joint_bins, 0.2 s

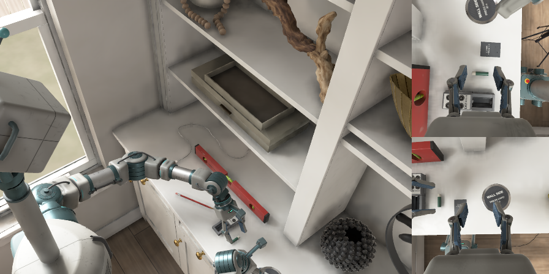R joints 65 53 -59 120 -130 85 55, 541 -226 93, 56 4 -83, 7 -100 0, 53. L joints 75 14 -72 76 -94 68 -30, 567 -89 54, 4 -57 -82, -100 -8 1, 56. Torso joints 321. Base. Camera 118 -590 1356, 35 55 -75, 84 -54 0

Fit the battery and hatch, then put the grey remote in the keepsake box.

128 128 128 128 128 128 128 142 124 128 126 126 126 124 126 149 128 128 128 128
